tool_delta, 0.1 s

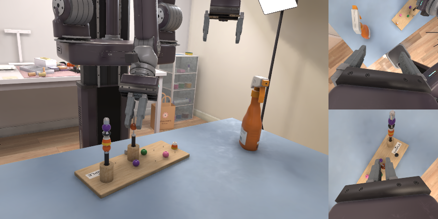R -62 218 574, -7 78 -62, -100 -2 9, 16. L 187 6 846, -8 92 -39, -98 0 21, 94. Base. Camera 330, 2 30 95, 100 -6 0

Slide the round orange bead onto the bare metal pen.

R493500508500500500497 L500500500
